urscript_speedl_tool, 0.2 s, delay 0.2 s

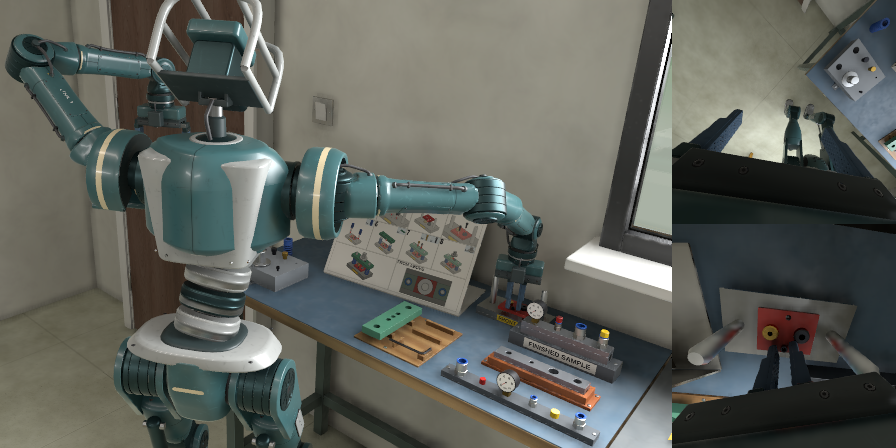R 484 747 1452, -1 100 -1, 94 0 -35, 15. L -421 437 1606, 0 100 0, 98 0 -18, 110. Base. Camera 1597, 2 36 93, 100 -5 0

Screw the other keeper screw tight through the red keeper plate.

speedl(in_tool([0.000, 0.000, 0.000, 0.00, 0.00, 0.00]), a=5) # right
rq_move(219) # right
speedl(in_tool([0.000, 0.000, 0.000, 0.00, 0.00, 0.00]), a=5) # left
rq_move(0) # left
set_base([0.000, 0.000, 0.00])
